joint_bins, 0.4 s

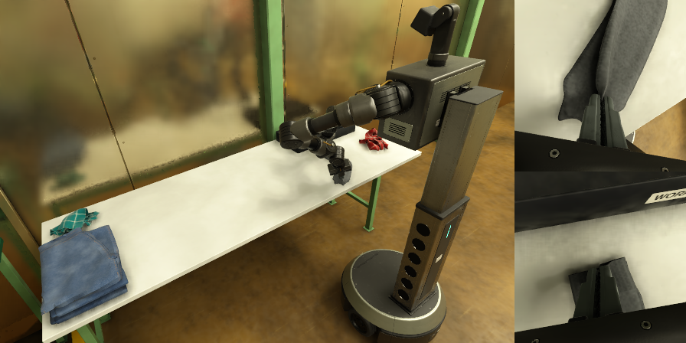R joints 67 -14 -115 29 -52 -21 -43, 656 -39 33, 42 -17 -89, -2 -98 17, 3. L joints 62 34 -122 114 -15 -37 -73, 356 107 33, 19 -45 -87, -57 -77 28, 3. Torso joints 875. Base. Camera -567 1183 964, 72 -43 -54, -55 -83 -7

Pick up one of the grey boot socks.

121 118 126 104 134 135 117 4 125 130 128 124 132 132 123 0 128 128 128 128
